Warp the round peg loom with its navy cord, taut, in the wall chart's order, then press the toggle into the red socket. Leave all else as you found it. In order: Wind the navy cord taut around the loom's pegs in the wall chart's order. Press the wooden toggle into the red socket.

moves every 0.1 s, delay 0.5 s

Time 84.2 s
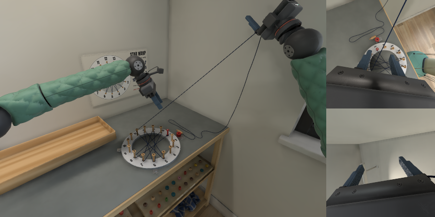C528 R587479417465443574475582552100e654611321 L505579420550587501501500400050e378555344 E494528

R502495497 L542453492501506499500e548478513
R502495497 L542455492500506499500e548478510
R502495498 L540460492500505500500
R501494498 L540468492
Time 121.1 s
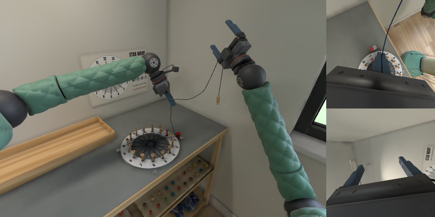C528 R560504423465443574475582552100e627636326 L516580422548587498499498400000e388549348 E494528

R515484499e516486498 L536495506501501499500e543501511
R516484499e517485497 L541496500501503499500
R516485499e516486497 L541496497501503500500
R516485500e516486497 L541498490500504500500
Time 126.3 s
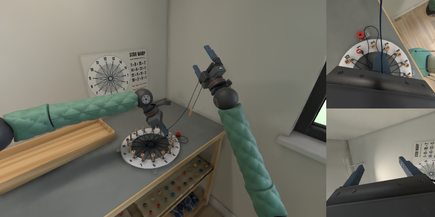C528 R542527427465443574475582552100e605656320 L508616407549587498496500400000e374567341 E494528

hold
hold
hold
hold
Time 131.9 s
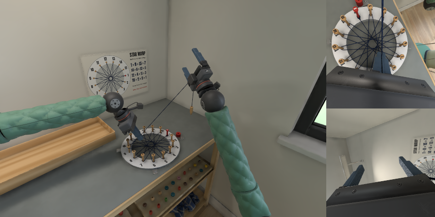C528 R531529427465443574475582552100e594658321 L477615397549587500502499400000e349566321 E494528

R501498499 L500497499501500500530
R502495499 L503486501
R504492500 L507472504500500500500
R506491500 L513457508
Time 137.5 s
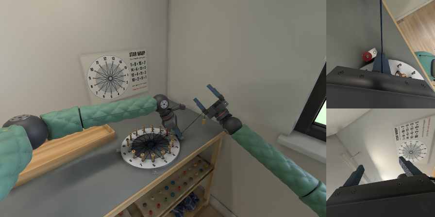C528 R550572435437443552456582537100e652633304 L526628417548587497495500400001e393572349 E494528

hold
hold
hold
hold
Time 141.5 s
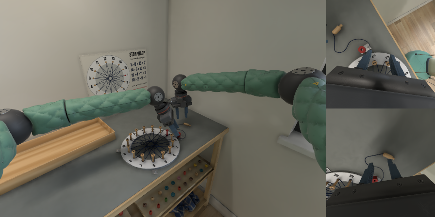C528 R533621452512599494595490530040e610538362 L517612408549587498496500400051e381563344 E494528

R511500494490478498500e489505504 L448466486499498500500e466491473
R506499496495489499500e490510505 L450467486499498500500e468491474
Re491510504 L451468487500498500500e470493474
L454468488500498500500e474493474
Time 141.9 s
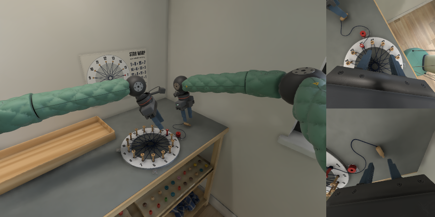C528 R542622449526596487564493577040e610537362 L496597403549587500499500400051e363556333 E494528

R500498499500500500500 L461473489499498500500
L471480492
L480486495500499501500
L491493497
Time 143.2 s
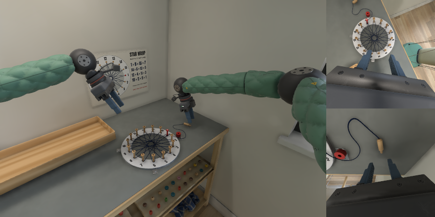C528 R545622447531594484546500589040e610537363 L460574394549587502505500400051e339548310 E494528

hold
R500499500
R494504506500502500500
R487510511500505500500
R486515511500505500500
R490517509500504500500
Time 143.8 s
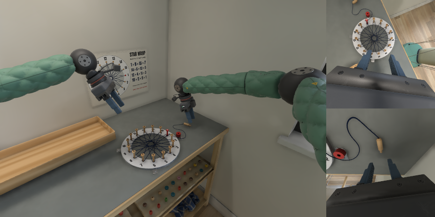C528 R546622447531594484546500589040e610537362 L460574394549587502505500400051e339548310 E494528

R496518504
R500515500
R502509499
hold
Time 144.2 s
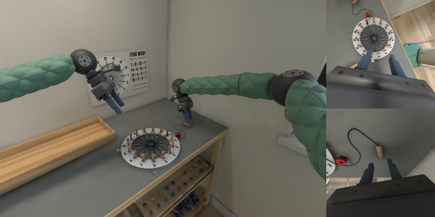C528 R541626452530594482551500586040e603541365 L460574394549587502505500400051e339548310 E494528

hold
R500499499501500500460
hold
R501498499
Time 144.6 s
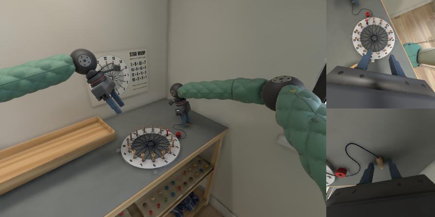C528 R540634453530594482552500585040e600546366 L460574393549587502505500400051e339548310 E494528

hold
hold
hold
hold
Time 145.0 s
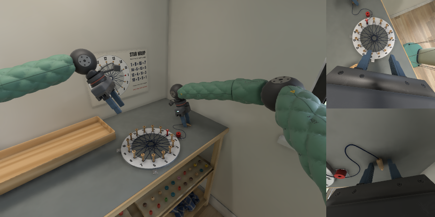C528 R540634453530594483552499585032e601546366 L460574394549587502505500400051e339548310 E494528

hold
R501487498500500501500
R502476497501500503500
R501479495505499515500
R501489493509497529500
R502493492513496537500e569521472
R501495491515496540500
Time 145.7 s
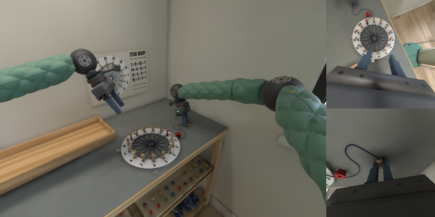C528 R540633453530594482552499585014e601545366 L460574394549587502505500400051e339548310 E494528

R500494490516496540500
R501492490518496540500
R501490490519496540500e552551458
R502488490519497539500e541544462
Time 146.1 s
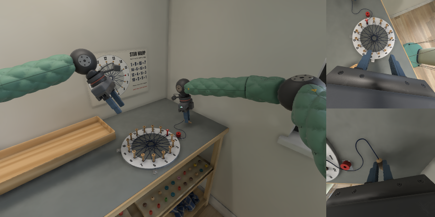C528 R540626451502600493548505587014e625545357 L460574393549587502505500400051e340548310 E494528

R503489490518499535500e530535468
R503492489517500531500e520538475
R501493488513500523500e513537479
R498500484508500513500e507528486
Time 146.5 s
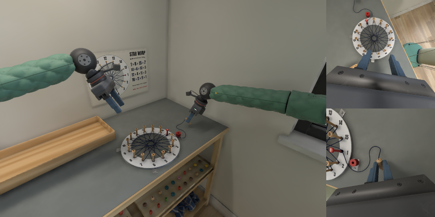C528 R539623447446583514538508592014e652562339 L460574394549587502505500400051e339548311 E494528

R496502485504500506500
R497501491
hold
hold
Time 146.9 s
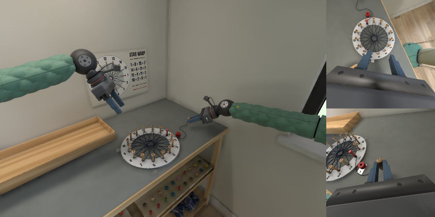C528 R540619443415543529533502594014e664576326 L460574394549587502505500400051e339548311 E494528

hold
hold
R499498499
R497498499
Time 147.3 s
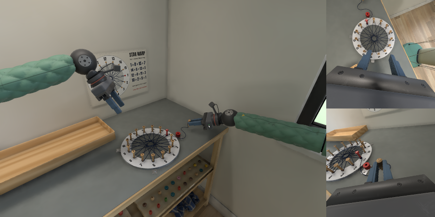C528 R540620439411534531533500594014e666579323 L460574394549587502505500400051e339548311 E494528

hold
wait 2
R491498493
R482498486
R477499483
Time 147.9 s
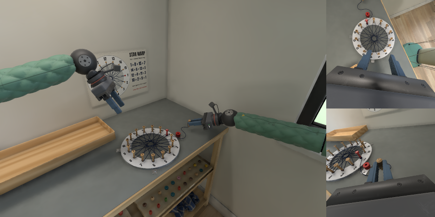C528 R539620439411534531533500594014e665579323 L460574394549587502505500400051e339548311 E494528

R477498484
R478498484
R478499484
R483501488
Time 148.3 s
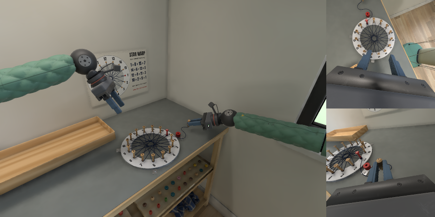C528 R537620437411534531533500594014e665579323 L460574394549587502505500400051e339548311 E494528

R489504492
R495503496
R498501498
R499500499
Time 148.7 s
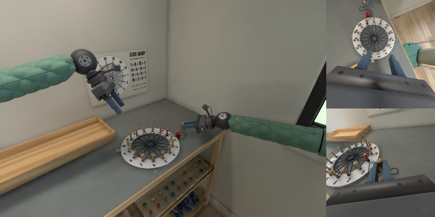C528 R527620430411534531533500594014e664577325 L460574394549587502505500400051e339548311 E494528

R499501499
R500503499
R500503499
R500503499
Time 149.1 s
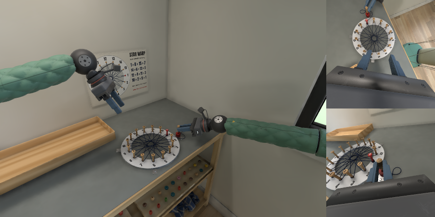C528 R523622427411534531533500594014e663578326 L460574394549587502505500400051e339548311 E494528

R499503499
hold
R500499499
hold
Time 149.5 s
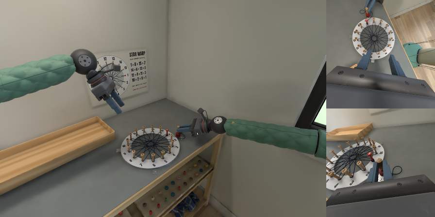C528 R523624427411534531533500594014e663579326 L460574394549587502505500400051e339548311 E494528

hold
R499500499
R499501499
R500500499
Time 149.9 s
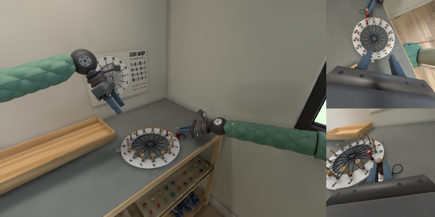C528 R523625427411534531533500594014e663580326 L460574394549587502505500400051e339548311 E494528

R500498499500500500512
hold
hold
hold
R499497499
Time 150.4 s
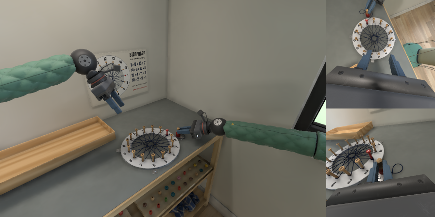C528 R523626427411534531533500594014e663580326 L460574394549587502505500400051e339548311 E494528

R499489499e496494506
R498481499
R498478499
R498481498500500500474
R498487499
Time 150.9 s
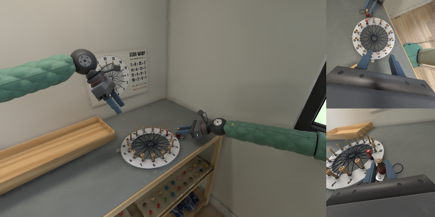C528 R523626427411534531533500594026e663580326 L460574394549587502505500400051e339548311 E494528

hold
hold
hold
hold
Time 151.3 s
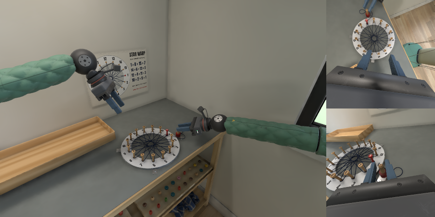C528 R523619427411534531533500594026e664574326 L460574394549587502505500400051e339548311 E494528

hold
R500501498
R500505499
R499507499
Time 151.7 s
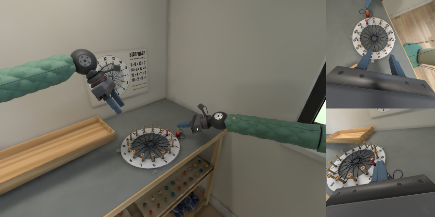C528 R522617428411534531533500594000e664574327 L460574394549587502505500400051e339548311 E494528

R499508499
R500511498
R500514499
R500517499
R499519499
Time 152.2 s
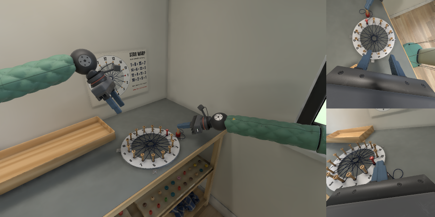C528 R522619428411534531533500594000e663575327 L460574394549587502505500400051e339548311 E494528

hold
hold
R500514498
R500508498
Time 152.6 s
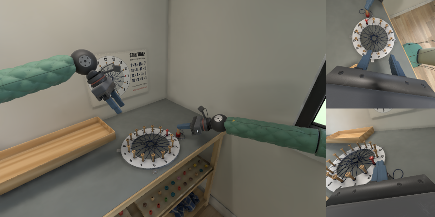C528 R523619429411531532533499594000e663579327 L460574395549587503505500400051e339549312 E494528

R500501498
R500496498
R500494498
R499494498500500498526
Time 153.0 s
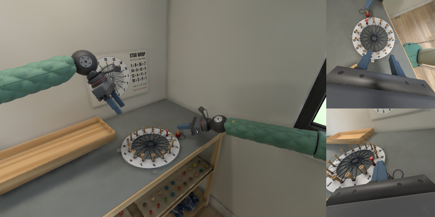C527 R523619429410530532533499594000e663580327 L460574395549587502505500400051e339549313 E494528

hold
hold
hold
R500499499
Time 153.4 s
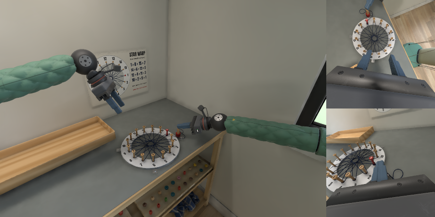C528 R523618428411533531533500594000e664576326 L460574394549587502505500400051e339548311 E494528

hold
R500500498
R500507498
R501515499
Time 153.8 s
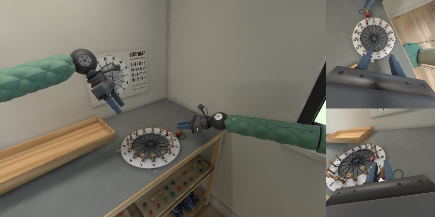C528 R522618428411534531533500594026e664574327 L460574394549587502505500400051e339548311 E494528

R501518500
R501516499
R500508499
R500502499500500500474
hold
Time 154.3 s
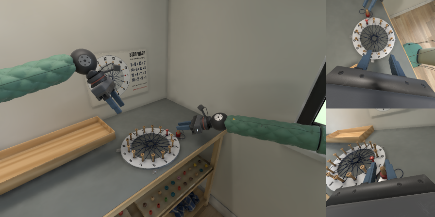C528 R523620427411534531533500594026e663577326 L460574394549587502505500400051e339548311 E494528

hold
hold
hold
hold
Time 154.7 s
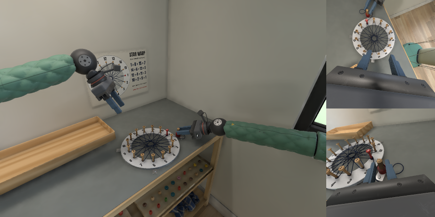C528 R523626427411534531533500594026e663580326 L460574394549587502505500400051e339548311 E494528

hold
hold
R499497499
hold
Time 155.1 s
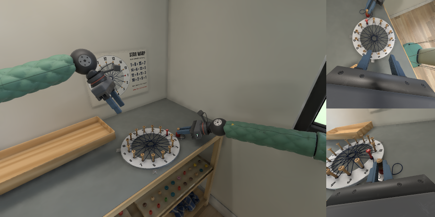C528 R523626427411534531533500594014e663581326 L460574394549587502505500400051e339548311 E494528

hold
hold
R500498499
hold
R500498499500500500516
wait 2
R499499499
